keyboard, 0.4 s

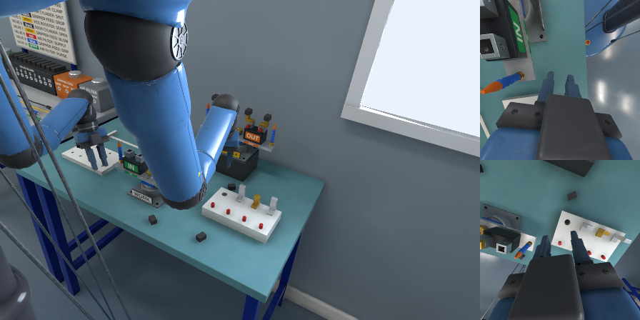R -5 599 896, -1 98 21, 100 0 3, 42. L -423 676 935, 24 94 -24, -71 0 -71, 25. Base. Camera 779, 5 55 84, 100 -10 0

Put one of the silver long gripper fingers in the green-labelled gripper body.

R> d42 f16 s3 e12
